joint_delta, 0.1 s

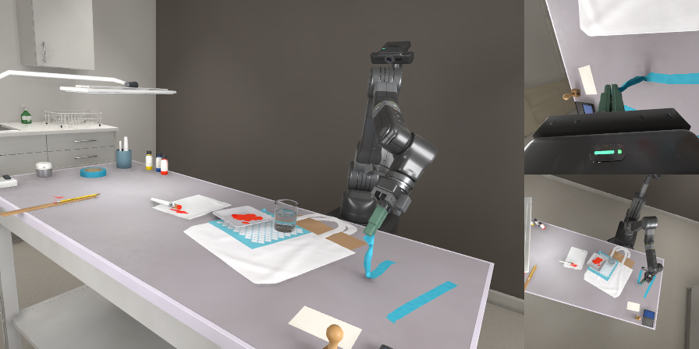R joints -25 39 67 150 -55 136, 650 243 138, 50 -21 -84, -85 7 -53, 1. Torso joints 453. Camera 1458 490 450, -79 -57 -23, -59 80 7

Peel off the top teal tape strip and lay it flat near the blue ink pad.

R506530456500474496499
